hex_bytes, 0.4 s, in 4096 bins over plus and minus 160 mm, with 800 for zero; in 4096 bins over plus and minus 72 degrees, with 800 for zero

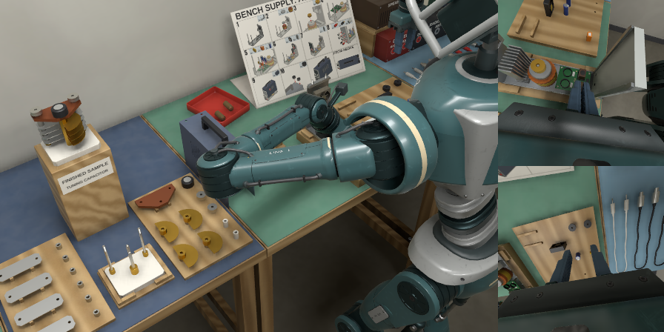R 427 844 1449, 0 100 0, 83 1 56, 35. L 225 899 1097, 55 74 38, 57 0 -82, 4. Base. Camera 1001, -3 67 74, 100 4 0

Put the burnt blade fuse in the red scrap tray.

800800800800800800ADE71F7615F77CE786866FFF800800800
